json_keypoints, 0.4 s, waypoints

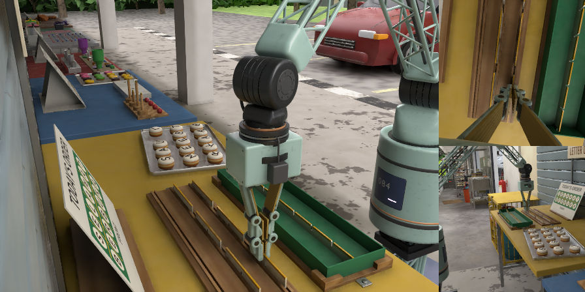R 830 308 40, 0 0 -100, -100 0 0, 2. Camera 1198 912 532, -39 -85 -36, -91 42 -1
{"arm": {"points": [830.6, 308.2, 160.4, 840.8, 307.6, 40.4, 819.3, 307.7, 40.5]}}

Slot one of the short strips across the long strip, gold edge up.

{"arm": {"points": [824.6, 310.6, 204.7, 834.2, 310.8, 84.7, 814.2, 309.4, 84.7]}}
